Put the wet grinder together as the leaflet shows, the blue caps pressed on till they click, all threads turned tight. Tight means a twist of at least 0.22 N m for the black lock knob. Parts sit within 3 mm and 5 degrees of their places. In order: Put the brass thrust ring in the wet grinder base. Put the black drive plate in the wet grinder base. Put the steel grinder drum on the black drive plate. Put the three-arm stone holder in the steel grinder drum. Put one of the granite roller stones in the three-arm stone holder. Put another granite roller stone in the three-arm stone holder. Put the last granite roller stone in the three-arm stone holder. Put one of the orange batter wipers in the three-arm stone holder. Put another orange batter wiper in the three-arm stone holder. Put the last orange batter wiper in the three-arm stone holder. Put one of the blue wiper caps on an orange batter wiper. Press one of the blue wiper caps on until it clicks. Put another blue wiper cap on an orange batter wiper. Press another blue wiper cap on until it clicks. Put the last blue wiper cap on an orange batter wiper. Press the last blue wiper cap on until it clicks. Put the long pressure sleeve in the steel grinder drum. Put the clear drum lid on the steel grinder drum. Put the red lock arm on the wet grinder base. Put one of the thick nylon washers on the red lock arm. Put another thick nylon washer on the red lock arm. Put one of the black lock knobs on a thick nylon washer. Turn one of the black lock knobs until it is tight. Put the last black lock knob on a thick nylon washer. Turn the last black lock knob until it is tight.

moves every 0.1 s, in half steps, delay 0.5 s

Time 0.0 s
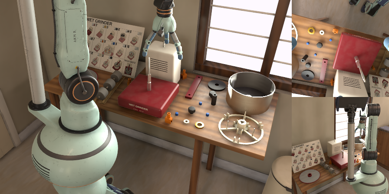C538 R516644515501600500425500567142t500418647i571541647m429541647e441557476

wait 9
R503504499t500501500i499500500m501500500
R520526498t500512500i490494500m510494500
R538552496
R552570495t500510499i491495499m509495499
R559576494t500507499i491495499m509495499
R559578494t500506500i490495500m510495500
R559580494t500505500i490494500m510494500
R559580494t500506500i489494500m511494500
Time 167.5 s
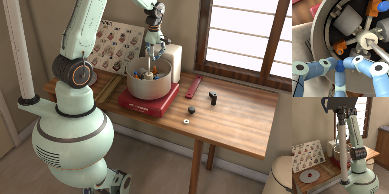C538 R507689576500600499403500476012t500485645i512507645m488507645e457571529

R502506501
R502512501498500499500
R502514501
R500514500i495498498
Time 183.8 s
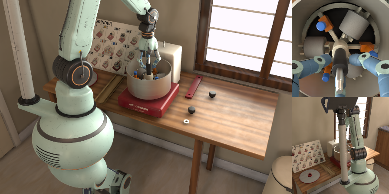C538 R500688561501600498411502545033t500475647i521512647m479512647e451565521

R432468535
R419504540
R418530542
R418544542
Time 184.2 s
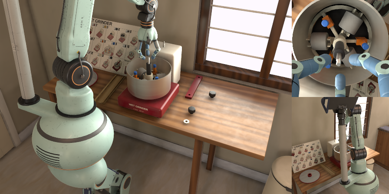C538 R499673562502600498411502545034t500475647i522512647m479512647e445562516

R419546540
R417546540
R419546540
R419548540503498503500
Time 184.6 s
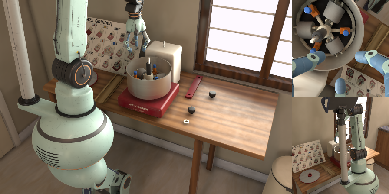C538 R484669570502600498410503544055t500464647i531518647m469518647e438560511

R419548540
R419546540
R418546542
R418546542
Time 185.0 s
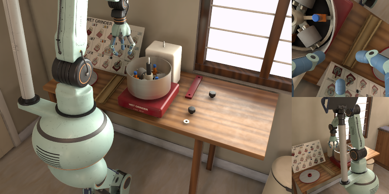C538 R463680580502600498410503544056t500464647i531518647m469518647e437562518

R419546540
R417548540
R419546540
R418546542502498501500
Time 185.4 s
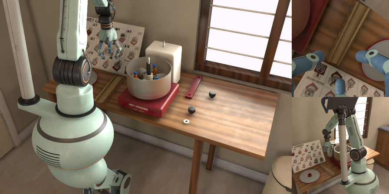C538 R447689588501600499410502543056t500464647i531518647m469518647e436564526

R419546540
R419546540
R419546540
R422544537
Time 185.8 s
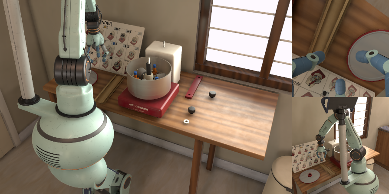C538 R429700597501600499410501543056t500464647i531518647m469518647e432570538

R430540534
R444532527
R462522519
R481510510
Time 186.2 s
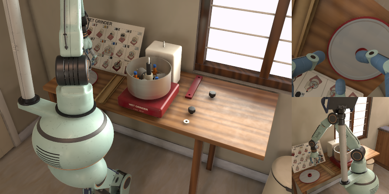C538 R411710606501600499409502542056t500464647i531518647m469518647e424578551

R494502504
R500500500
hold
R500504500
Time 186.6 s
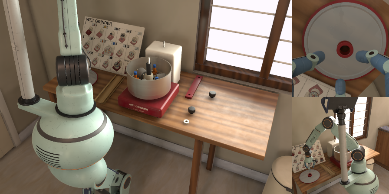C538 R397718613501600499409501542056t500464647i531518647m469518647e415587560

R500528500501498503500
R500552500
R500560500
R500556500
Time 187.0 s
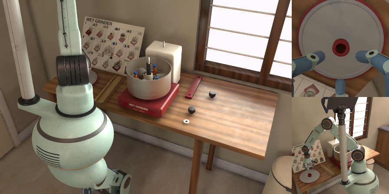C538 R395719614501600500409501542056t500464647i531518647m469518647e414589561

R501546498
R500536500
R500528500
R500524500
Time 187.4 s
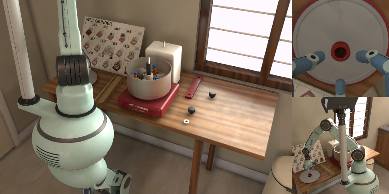C538 R395726613500600500409500542056t500464647i531518647m469518647e413592564

R500514500
hold
hold
Rt500507500i494497500m505497500
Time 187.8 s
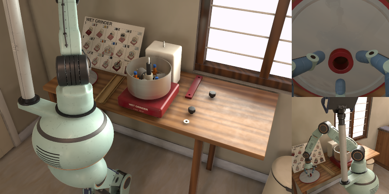C538 R395737613500600500409500542056t500464647i531518647m469518647e412600569

Rt500504499i495497499m504497499
Rt500515495i481489493m518489493
Rt500505500i495497500m504498500
Ri502501501m498501501
Rt500509497i487493495m512494496
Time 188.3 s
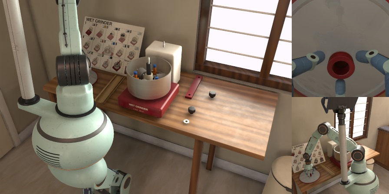C538 R395738613500600500409500542056t500464647i531518647m469518647e412601570

Rt500522489i471483482m529484483
Rt500530482i461477471m538478472
Rt500529483i463478472m536479473
Rm536480474
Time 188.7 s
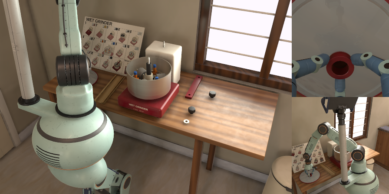C538 R395738613500600500409500542039t500472646i524514646m476513645e412601570

hold
hold
hold
hold
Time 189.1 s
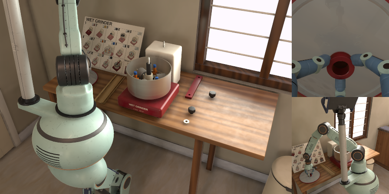C538 R395739613500600500409500542035t500475645i522513645m478513645e412601570

R498498499
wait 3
R500482500
R500460500
R503434499
R510414496
R528408485
R546414478
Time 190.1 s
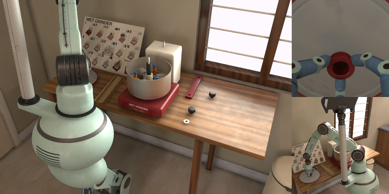C538 R395738613499600500409499542035t500475645i522514645m478513645e412601570

R561424471i463477471
R569430468
R573434465
R573436465500498500500
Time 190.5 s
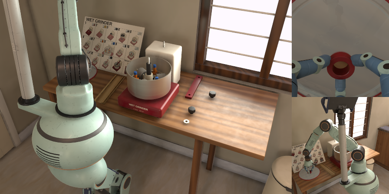C538 R396725613500600500409499542035t500475645i522514645m478513645e414592563

R573436463
R573436465
R573434465
R573436465
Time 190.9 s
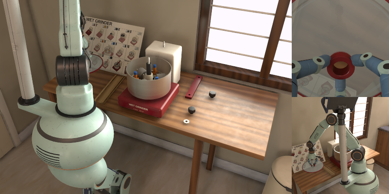C538 R408708607499600500409499542035t500475645i522514645m478513645e422579551

R573436465498498499500
R573438465m536481475
R574438466
R577442464
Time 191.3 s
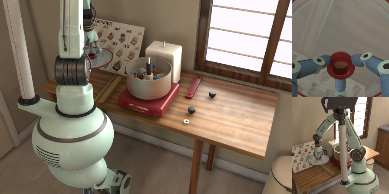C538 R424693599499600501409499541035t500475645i522513645m478513645e430569537

R580450461
R586456459
R588464458499498497500
R591474457
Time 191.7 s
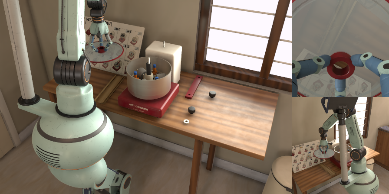C538 R440679591499600501408499540035t500475645i522514645m478513645e434563522

R593484458
R593492458
R594496454498498499500
R594500454
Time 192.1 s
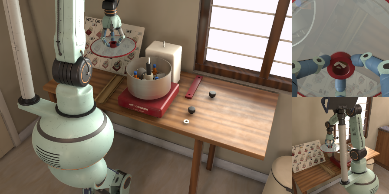C538 R458668582499600501408499540035t500475645i522514645m478513645e434559511

R591510457
R582522462
R550540477
R521554491
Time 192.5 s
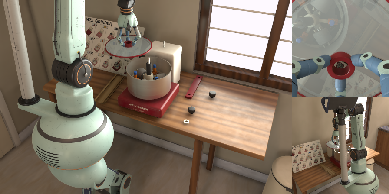C538 R478664572499600500408499539035t500475645i522514645m478513645e435559509

R504554500501500498500
R500542500
R498522499
R500506500
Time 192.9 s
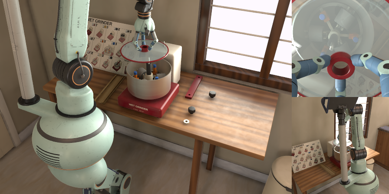C538 R497666562499600500408499538035t500475645i522514645m478513645e441560512

R500500500i463476470
hold
R500500500
R502504501500498500500
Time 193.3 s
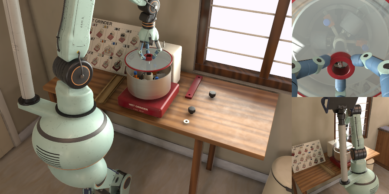C538 R500677561499600500408499538035t500475645i522514645m478513645e446563516

R502512501
R502516501
R500520500
R500520500
R500520500
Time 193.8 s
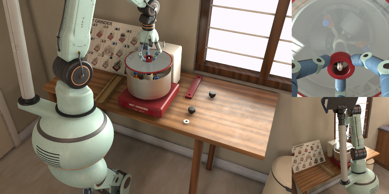C538 R500678561500600500408500538035t500475645i522513645m478513645e447563516

R500520500m536482476
R500520500
R500520500
R500518500
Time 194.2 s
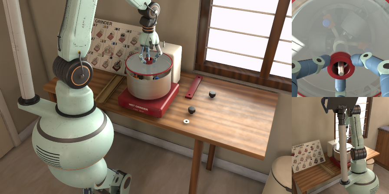C538 R500682561500600500407500538035t500475645i522513645m478513645e448564518

R498510499
hold
hold
hold
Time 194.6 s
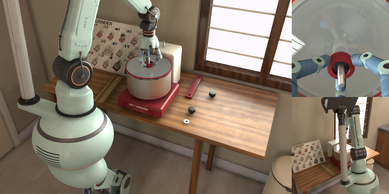C538 R500687561500600500407500538035t500475645i522513645m478513645e451565520

R500504500t500515493i478486488m520490491
Rt500499500i499500500m501500500
R500504500499500502500t500498500i501501500m498501500
Rt500497500i503502500m497502500
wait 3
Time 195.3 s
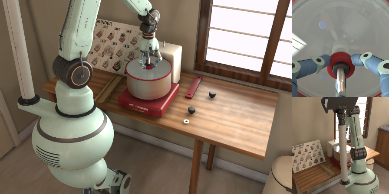C538 R500689561500600500407500537036t500474645i523513645m478513645e452566521

hold
hold
hold
R500466500
R502428501t500494501i506503501m494503501
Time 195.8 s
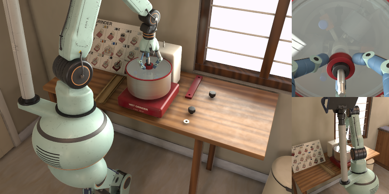C538 R500689561499600500407499537043t500471645i526515645m475515645e452566521

R511408505t500488501i510506501m489506501
R525410512t500489501
R554432526500500500500t500492501i506504501m493504501
R580460537
R595490543500502500500i502501500m498501500
R596514545
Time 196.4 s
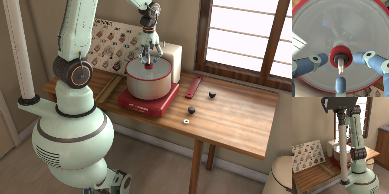C538 R501679562499600500407499538049t500468645i529517646m473517646e448564518

R592530544499502497500m499500500
R589540542
R587548540
R586554539501502498500
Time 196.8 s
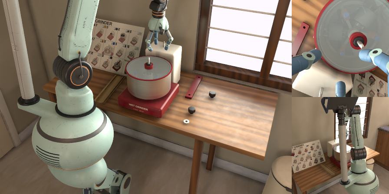C538 R514666568499600500407499538068t500458646i536521647m464521647e450564518

R584560538
R577566538502502496500
R568574534
R560584529501502498500
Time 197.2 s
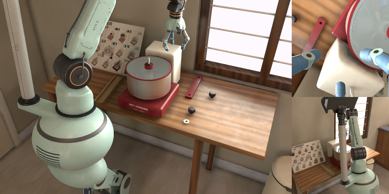C538 R534673577499600499408500539070t500458646i537522647m463522647e467575529

R547594521
R536602517
R521600511
R509594504
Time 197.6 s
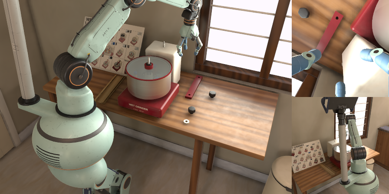C538 R552686585500600499408500540070t500458646i537522647m463522647e482592538

R502576501
R500556500
R500528500
hold
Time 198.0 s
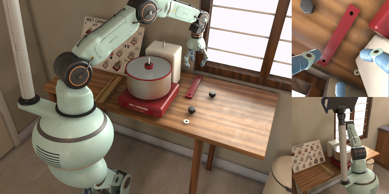C538 R561707589500600499409500541070t500458646i537522647m463522647e493612543

R500500500
hold
hold
hold
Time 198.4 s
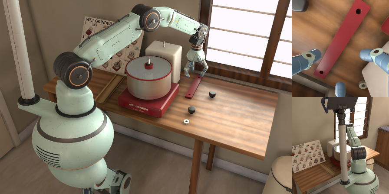C538 R562722589500600499409501541070t500458646i537522647m463522647e496621545

R499526502
R499554502501502498500
R500566500
R500558500
R500548500
R500534500
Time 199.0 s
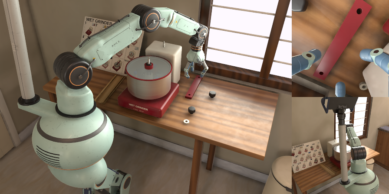C538 R562722590501600499409501541070t500458646i537522647m463522647e496622545

R500528500
R500524500
R500516500
hold
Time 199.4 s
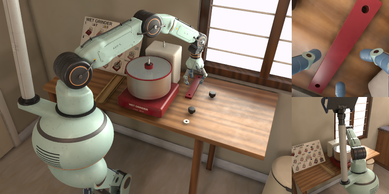C538 R562734590501600499409501542070t500458646i537522647m463522647e498629547

hold
Rt500512500i490494500m510494500
hold
Rt500512500i490494500m510494500
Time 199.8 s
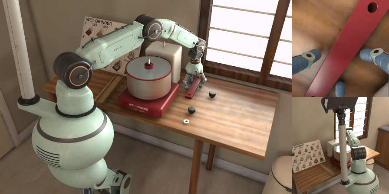C538 R562741590501600500409501542070t500458646i537522647m463522647e499634547

R500502500t500499500i496497500m504497500
Rt500498500i501500500m504497500
Rt500503499i499499499m502499499
Rt500510498i492495498m507495498
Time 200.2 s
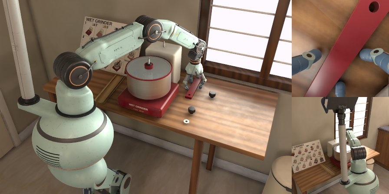C538 R562742590501600500409501542060t500464647i534520647m467519647e499635547

Rt500514496i486492495m513492495
Rt500515495i483490493m517489493
Rt500515495i487490495m514489494
Rt500516495i492489497m509489496
Ri492491496m509491496
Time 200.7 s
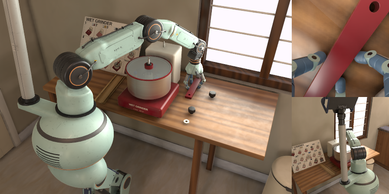C538 R562742590501600500409501542050t500466647i529517647m472516647e499635547

hold
hold
hold
R500482500t500514495i494491496m506491496
